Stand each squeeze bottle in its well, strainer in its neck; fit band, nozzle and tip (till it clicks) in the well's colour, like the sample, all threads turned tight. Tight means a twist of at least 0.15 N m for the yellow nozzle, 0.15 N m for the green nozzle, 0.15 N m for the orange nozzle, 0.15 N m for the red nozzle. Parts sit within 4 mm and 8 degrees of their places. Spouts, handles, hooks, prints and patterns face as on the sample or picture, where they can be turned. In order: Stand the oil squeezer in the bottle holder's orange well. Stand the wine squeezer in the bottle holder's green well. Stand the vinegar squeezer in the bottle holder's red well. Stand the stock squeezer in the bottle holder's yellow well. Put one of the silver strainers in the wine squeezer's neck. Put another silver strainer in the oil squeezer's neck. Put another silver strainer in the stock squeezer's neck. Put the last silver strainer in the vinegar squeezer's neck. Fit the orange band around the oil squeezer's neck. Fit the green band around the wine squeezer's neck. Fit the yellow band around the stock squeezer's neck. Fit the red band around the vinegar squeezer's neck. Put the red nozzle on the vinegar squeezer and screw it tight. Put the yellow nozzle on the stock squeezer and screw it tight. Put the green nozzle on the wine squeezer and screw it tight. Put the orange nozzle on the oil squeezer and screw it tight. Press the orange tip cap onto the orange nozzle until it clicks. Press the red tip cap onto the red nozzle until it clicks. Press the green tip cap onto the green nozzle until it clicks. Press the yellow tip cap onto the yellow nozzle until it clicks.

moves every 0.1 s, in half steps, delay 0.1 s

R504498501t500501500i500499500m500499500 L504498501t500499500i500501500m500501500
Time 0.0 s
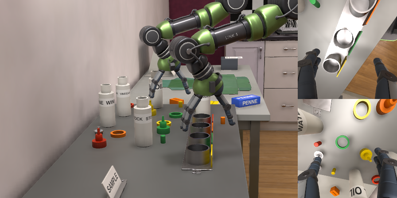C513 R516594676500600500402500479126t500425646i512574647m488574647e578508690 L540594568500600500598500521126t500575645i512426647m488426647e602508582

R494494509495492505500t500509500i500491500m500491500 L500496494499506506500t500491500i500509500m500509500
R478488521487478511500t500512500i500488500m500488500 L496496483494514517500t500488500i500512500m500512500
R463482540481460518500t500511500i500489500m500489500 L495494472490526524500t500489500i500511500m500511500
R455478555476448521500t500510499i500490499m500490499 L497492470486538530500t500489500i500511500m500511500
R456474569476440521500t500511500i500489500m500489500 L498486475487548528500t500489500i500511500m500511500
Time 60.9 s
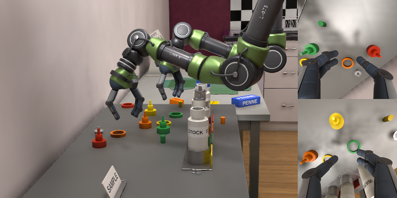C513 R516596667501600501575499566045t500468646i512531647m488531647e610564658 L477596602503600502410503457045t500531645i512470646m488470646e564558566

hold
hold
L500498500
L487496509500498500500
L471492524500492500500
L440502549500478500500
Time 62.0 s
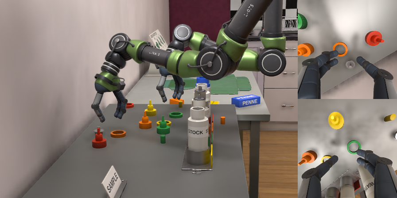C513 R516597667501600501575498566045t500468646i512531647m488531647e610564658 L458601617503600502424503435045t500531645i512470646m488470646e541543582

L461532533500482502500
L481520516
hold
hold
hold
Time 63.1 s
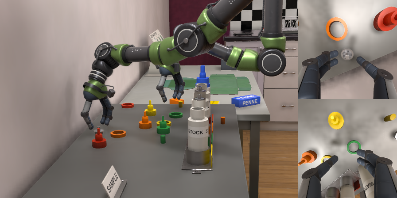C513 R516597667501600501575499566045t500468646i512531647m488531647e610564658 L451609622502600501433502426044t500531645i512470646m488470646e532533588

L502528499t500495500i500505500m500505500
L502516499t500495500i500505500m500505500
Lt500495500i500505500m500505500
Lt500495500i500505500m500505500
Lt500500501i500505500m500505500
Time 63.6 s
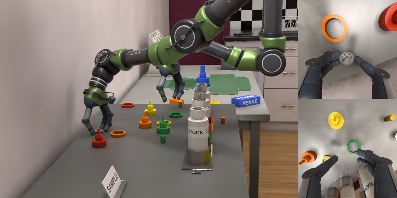C513 R516597667501600501575499566045t500468646i512531647m488531647e610564658 L451613622502600501433502426031t500525646i512477647m488477647e531531589

Lt500499500i500501500m500501500
Lt500496499
L503496497
L503482495t500495498i500503499m500502499
L508466492t500496499m500503499
L515450481
L526440471500502502500
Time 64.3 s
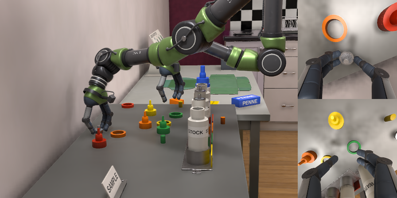C513 R516597667501600501575498566045t500468646i512531647m488531647e610564658 L451611622502600501433502426030t500523645i512476647m488477647e534534588

L539440454500506500500
L550442441500508500500
L562448425500508500500
L568456418500508500500
L562472427
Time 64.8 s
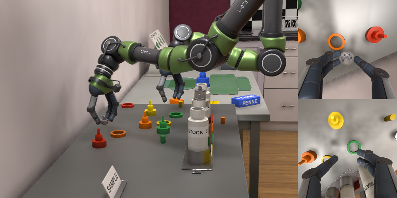C513 R516597667501600501575499566045t500468646i512531647m488531647e610564658 L459600612501600501430502429030t500524645i512476647m488477647e546548577

L547488444
L529498466
hold
hold
hold
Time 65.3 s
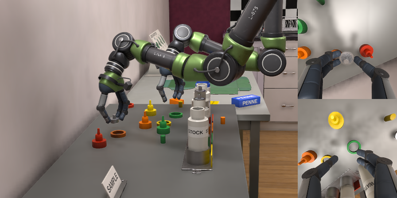C513 R516597667501600501575498566045t500468646i512531647m488531647e610564658 L467598604501600502429502430030t500524645i512476647m488477647e553553572

hold
hold
R502492499e498494501 L502492499e498492501
R502478499e498480501 L500480498e498478501
R502462499e498462501 L500462498e498460501
R500444498e496450501 L500444498e496446501
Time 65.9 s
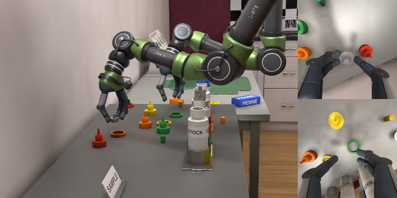C513 R516594667501600501575498566045t500468646i512531647m488531647e610562658 L467595604501600501429502430030t500524645i512476647m488477647e553551572

R502430499e493444502 L502430499e495440503
R502430499e493442502 L502430499e495440503
R502434499e496442501 L502434500e498440501
R500438500e496442501 L502438500e498440501
R500440500e498442501 L502440500e498440501
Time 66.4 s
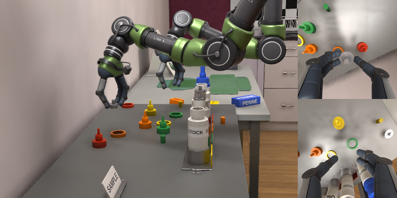C513 R516581667501600501575498566045t500468646i512531647m488531647e610551658 L467583604501600501429502430030t500524645i512476647m488477647e553540572

R502442500e498442501 L502442499e498440501
R502442499e498442500 L502442499e498440501
R502442499e498442500 L502440499e498440501
R502440499e498442501 L502440499e498440501
R502444499e498442500 L502444499e498440501
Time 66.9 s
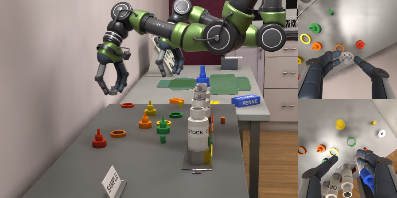C513 R516571667501600501575498566045t500468646i512531647m488531647e609542658 L467572604501600501429502430030t500524645i512476647m488477647e553531572

R502454499e502442500 L502454499e498442500
R502470499e502458500 L502470499e498458500
hold
hold
hold
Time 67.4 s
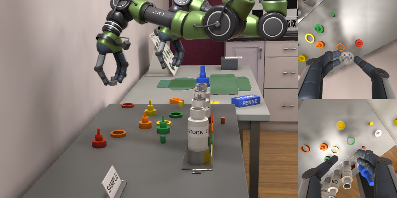C513 R516564667501600501575498566045t500468646i512531647m488531647e610532658 L467566604501600501429502430030t500524645i512476647m488477647e553521572

hold
R510500509500502500500 L517488484500498500500
R521508522500506500500 L538482466500496500500
R539530543500510500500 L572482436500492500500
R553552559500512500500 L603486411500490500500
R566574573500512500500 L627494392500486500500
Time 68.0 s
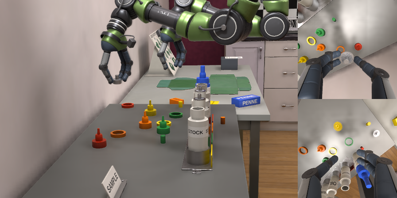C513 R520568673501600501578499563045t500468646i512531647m488531647e614532657 L475563596501600501431502428030t500524645i512476647m488477647e561525567

R572586580500512500500 L637498382500484500500
R575592585502512500500 L641502377500482500500
R573594585502514500500 L641504375499480498500
R573596585502514500500 L641506375499476498500
R571598584502516499500 L641506377499472498500
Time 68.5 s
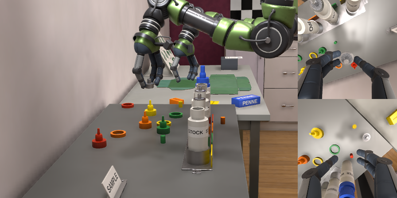C513 R534586689501600501583499556045t500468646i512531647m488531647e620531650 L502564573501600502440502420030t500524645i512476647m488477647e587532552

R570596582502516499500 L640508379498468500500
R564592574502516499500 L634512386498466500500
R550576556500514500500 L613516405498468500500
R534560538500512500500 L584520431500474500500
R519536521 L550516459500482500500
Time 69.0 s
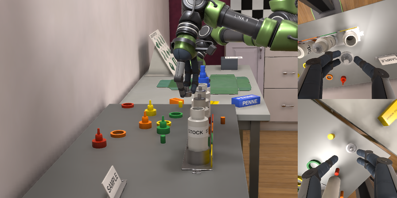C513 R545603703501600500588499547045t500468646i512531647m488531647e617531648 L526566553500600502458502409030t500524645i512476647m488477646e613529543

L524512479
hold
hold
hold
hold
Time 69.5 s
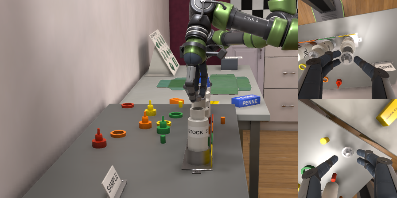C513 R546605704501600501589498546045t500468646i512531647m488531647e616531648 L529568550500600502462502407030t500524645i512476647m488477646e617528543

hold
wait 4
R502518500 L505506497500500494500
R502536500t500501500i500499500m500499500 L507514496501500490500
R502548499502500499500t500503499i500497499m500497499 L505522495
R500544500t500504500i500496500m500496500 L505524497
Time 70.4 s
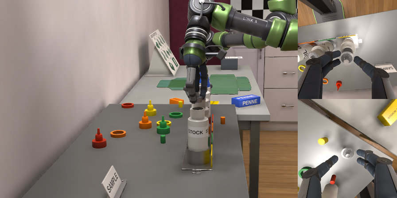C513 R546609704502600501589498546043t500469645i512530647m488530647e616531649 L529570550504600502462503407030t500524645i512476647m488477646e616528543

R500530498t500505500i500494500m500495500 L503522497
R500518500t500504500i500495500m500495500 L502518499
Rt500505500i500494500m500495500 L502516499
Rt500505500i500495500m500495500 L502514499
Rt500502500i500498500m500495500 L502510499
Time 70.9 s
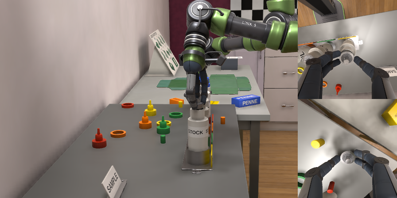C513 R546613704502600502589497546031t500475646i512524647m488523647e615531650 L530573550505600502462504407030t500524645i512476647m488477646e616528543

Ri500498499m500499499
Rt500503499i500497499m500498499
Rm500499499
L502500500
hold
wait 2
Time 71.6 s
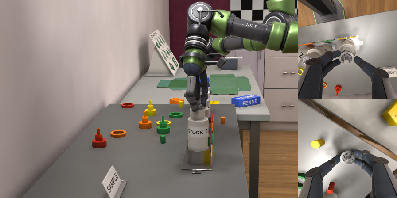C513 R546614704502600502589497546030t500476646i512523647m488523646e615531650 L530574550505600502462504407030t500524645i512476647m488477646e616528543

R498488493500496502500 L500506500
R494474484500490502500 L500512500t500498500m500502500
R483456463500482500500 L500512500t500499500i500501500m500501500
R472444441500476500500 L502510499t500501500i500499500m500499500
R460432422500468500500 Lt500502500i500497500m500498500
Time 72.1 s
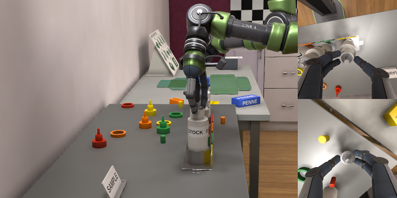C513 R544608700502600502585498552030t500476646i512523647m488523646e617531649 L529576550505600502462504408032t500525646i512476647m488476647e616528543

R453428410498464500500 L502502499t500503500i500496500m500496500
R448424404498460500500 Lt500504500i500495500m500495500
R447426402498458500500 L500494500i500497500m500497500
R447426400498458501500 L497480505500504500500t500511500i500490500m500490500
R447426400498458501500 L487470517500508500500t500513500i500489500m500488500
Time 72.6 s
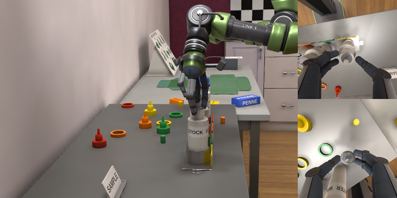C513 R534594682502600502569497573030t500476646i512523647m488523646e620531652 L529576550505600502462504408044t500531646i512469647m488470647e616528543

R452426397498460501500 L464474543500524500500
R456424396498460500500 L439490571500540500500
R465426394498462500500 L416516596500554500500
R475426395498462500500 L402536611501562502500
R493428397498464500500 L395552620501566502500
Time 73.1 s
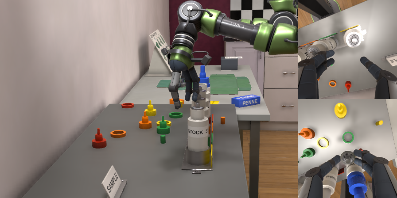C513 R526580661501600502547497588030t500476646i512523647m488523646e617531657 L518575563505600500440503420064t500541646i512460647m488460647e604531544

R513428400498464500500 L395558622503566503500
R537430404498464500500 L395562622503566505500
R557434407498464501500 L397564622505564505500
R572446413498464501500 L397564622503562505500
R578458419498464500500 L397564622503560503500
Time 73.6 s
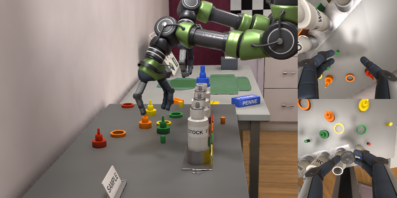C513 R532567642500600502524498597030t500476646i512523647m488523646e620531659 L496587586504600499412503453064t500541646i512460647m488460647e585532553

R574476428498466500500 L395564622503556505500
R563494440498472500500 L395564622503552503500
R543514459498478500500 L396566618503546505500
R524526477 L402566611503540503500
R513526491 L422560589503530503500
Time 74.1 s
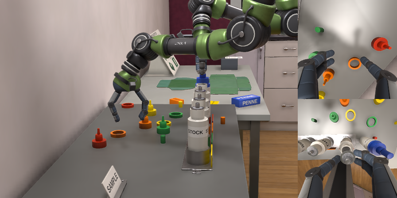C513 R543566632500600502506498600030t500476646i512523647m488523646e627530663 L476600609502600499401502486064t500541646i512460647m488460647e563526567

L444552564503520503500
R505506497500498500500 L470534536
L488518515501506502500
hold
hold
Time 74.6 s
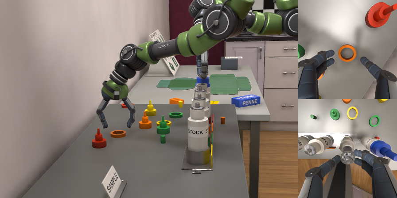C513 R544568631500600502504498600030t500476646i512523647m488523646e628529663 L468607618501600500400501495064t500541646i512460647m488460647e553520575

hold
hold
hold
R496508499503500505500 L503514497
R494516500506500510500 L503530497t500497500i500503500m500503500
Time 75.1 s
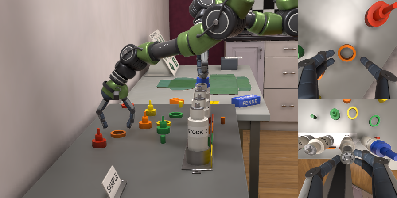C513 R543568631499600502504498600030t500476646i512523647m488523646e628529663 L468608618501600500400501496064t500541646i512460647m488460647e553520575

R494524499505500512500 L503538497i500502500m500502500
R498526500 L502534499i500503500m500503500
R500522498 L502524499t500495500i500505500m500505500
R502518499 Lt500495500i500505500m500505500
R502516499 L502506499t500495500i500505500m500505500
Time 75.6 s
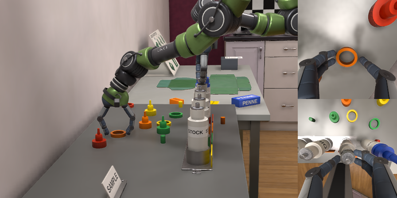C513 R542573632495600504505496600030t500476646i512523647m488523646e630529664 L468614618501600500400501496054t500536646i512465647m488465647e550518577

R502514499 Lt500495500i500505500m500505500
R500510498 Lt500494500i500505500m500505500
Lt500499500i500506500m500501500
Lt500497499i500502499m500502499
Lt500496499m500503499
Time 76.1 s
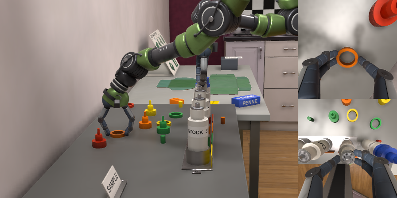C513 R542575631494600504505496600030t500476646i512523647m488523646e630529664 L468614618501600500400501496048t500534646i512469647m488468647e550518577

hold
Lm500502500
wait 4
R504500499
hold
hold
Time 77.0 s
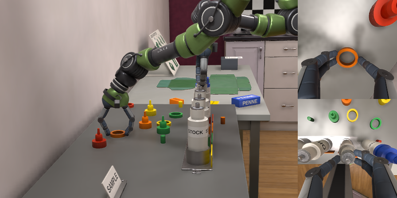C513 R542575631495600504505496600030t500476646i512523647m488523646e630529664 L468614618501600500400501496048t500533646i512468646m488468647e550518577

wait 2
R502506500
R502512500i500498499m500499500 L502496499
R502514499t500501500i500499500 L505474497
Rt500499500i500501500m500501500 L511448497
Rt500497500i500502500m500502500 L533412494500502500500
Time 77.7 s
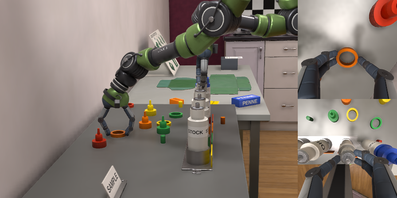C513 R543576632495600504505496600031t500475646i512524647m488523646e631529664 L468612617501600500400501496048t500533646i512468646m488468647e552519575

R502502499t500496500i500504500m500504500 L561386489500504498500
R502498499t500496500i500505500m500505500 L596376481500506498500
R500494500i500503500m500503500 L622378475500508498500
R486484498498490510500t500490500i500510500m500510500 L642386470500510498500
R467474500495476521500t500488500i500512500m500512500 L652394469500512498500
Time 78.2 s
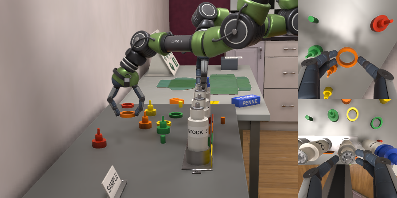C513 R543576632494600504505496600041t500470646i512529647m488528647e631529664 L482592615501600500400501499048t500533646i512468646m488468647e572529564

R440468501496446540500 L659400468500512498500
R416470505500416558500 L661404469500514498500
R406474511512396567500 L661406467499516498500
R409476518524388568500 L661410467499520496500
R424474532539388564500 L657424468499522496500
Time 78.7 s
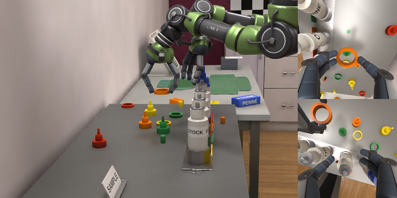C513 R528571633465593495462491592063t500459646i512540647m488539647e626530661 L513573610501600500400501508048t500533646i512468646m488468647e593532548

R443474547554394557500 L646442471499524498500
R464474561564400549500 L613476477499520498500
R480474569572404541500 L576506484
R494474573579408528500 L542518490500508498500
R502476575586410518500 L519516497
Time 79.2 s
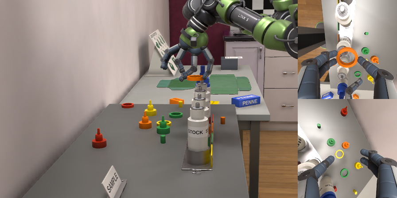C513 R518566643438578491425445537063t500459646i512540647m488539647e623530660 L536565605502600499402503520048t500533646i512468646m488468647e602530535

R508478574589412506500
R512480575590414496500
R515488578587412483500
R515498578584410472500 L502500499
R516518576576406460500
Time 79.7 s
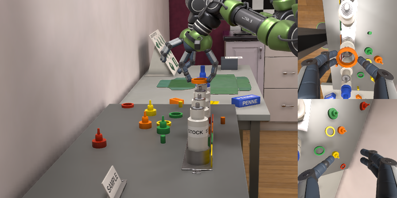C513 R519563658439580499429445456063t500459646i512540647m488539647e622531661 L537567605503600500402503522048t500533646i512468646m488468647e603530534

R513538571568400451500
R507562560557390440500
R505584547544382433500
R500610531529384427500
R499632520514392427500
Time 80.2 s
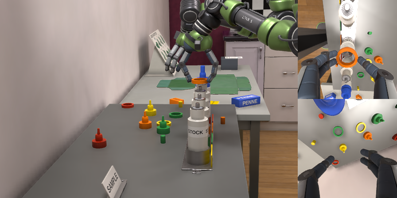C513 R521573670471596501472492404064t500459646i512540647m488539647e616531660 L537567605503600500402503522048t500533646i512468646m488468647e603530534

R499650510506422446500
R501656504
R504636501
R506606500499494496500
R506566500
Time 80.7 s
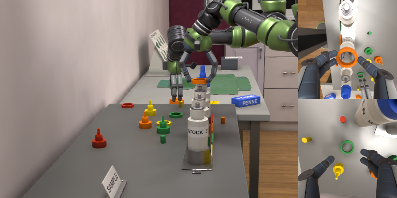C513 R521601672500600499512499401064t500459646i512540647m488539647e608532659 L537567605503600500402503522048t500533646i512468646m488468647e603530534

hold
R502512499500500502500
hold
hold
hold
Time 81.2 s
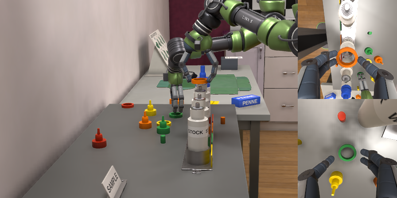C513 R521607672500600499513499401064t500459646i512540647m488539647e608532659 L537567605503600500402503522048t500533646i512468646m488468647e603530534

hold
R500514500 L504508499
R500528500t500503500i500497500m500498500 L505516497
R500536500 L505528497
R500532500t500503500i500497500m500497500 L502532499
R502524500t500505500i500495500m500495500 L502528499
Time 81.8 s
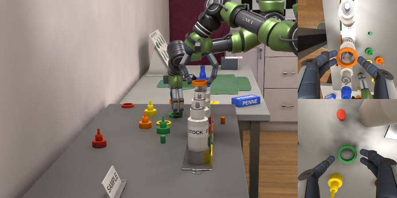C513 R521611672500600499513499401060t500461646i512538647m488538647e606532659 L538570605503600499402503522048t500533646i512468646m488468647e604530533

R502514500t500505500i500495500m500495500 L502522500
Rt500505500i500495500m500495500 L502518500
Rt500505500i500495500m500495500 L502518500
Rt500505500i500494500m500495500
Rt500501500i500499500m500495500 L502508499
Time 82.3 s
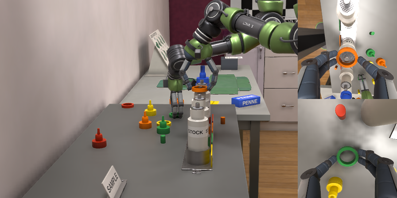C513 R521614672500600499513499401048t500466646i512532647m488532647e606532659 L537574605503600500402503522048t500533646i512468646m488468647e604529532

Rt500503499i500498499m500499499
Ri500498499
Rt500504499
Rm500498500
Rt500505499i500496499m500497500 L502500500t500496499i500503500m500505499
